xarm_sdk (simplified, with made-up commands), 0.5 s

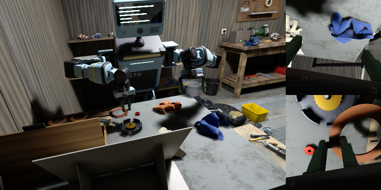R 503 -172 87, 0 0 -100, 20 -98 0, 25. L 588 194 174, 52 -8 -85, 14 99 -1, 110. Base. Camera 1360 -221 558, -90 16 -42, 20 98 -7
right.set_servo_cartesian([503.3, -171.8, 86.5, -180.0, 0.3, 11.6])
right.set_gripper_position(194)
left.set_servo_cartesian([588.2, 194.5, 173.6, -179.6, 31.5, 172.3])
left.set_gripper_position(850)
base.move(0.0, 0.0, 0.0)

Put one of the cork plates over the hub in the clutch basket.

right.set_servo_cartesian([557.5, -121.3, 81.3, -179.9, 0.0, 16.3])
right.set_gripper_position(7)
left.set_servo_cartesian([588.2, 194.6, 173.0, -179.6, 31.5, 172.3])
